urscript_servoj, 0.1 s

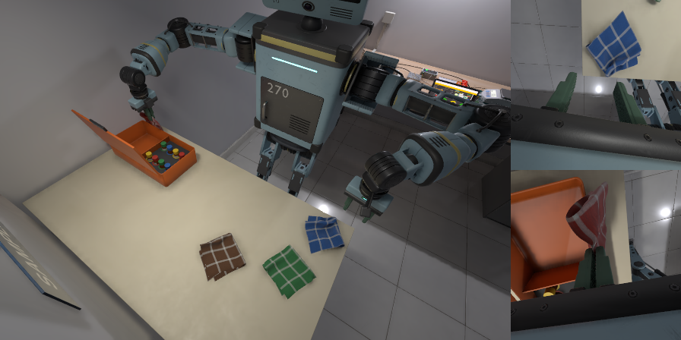R joints 81 87 -91 94 89 -79 96, 320 -580 151, -10 -1 -99, -99 -1 10, 4. L joints 120 75 -122 120 -88 82 32, 336 389 221, -7 2 -100, -18 -98 -1, 54. Torso joints 519. Base. Camera 850 306 831, -58 -33 -74, -54 84 6
servoj([1.4208, 1.5215, -1.5947, 1.6331, 1.5452, -1.3838, 1.6785]) # right
rq_move(247) # right
servoj([2.0955, 1.3132, -2.1337, 2.0889, -1.5371, 1.4392, 0.5628]) # left
rq_move(129) # left
set_torso([0.519])
set_base([0.000, 0.000, 0.0000])

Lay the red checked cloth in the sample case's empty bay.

servoj([1.4112, 1.4485, -1.5899, 1.5487, 1.5463, -1.3908, 1.6763]) # right
rq_move(255) # right
set_base([0.000, 0.000, -0.0001])
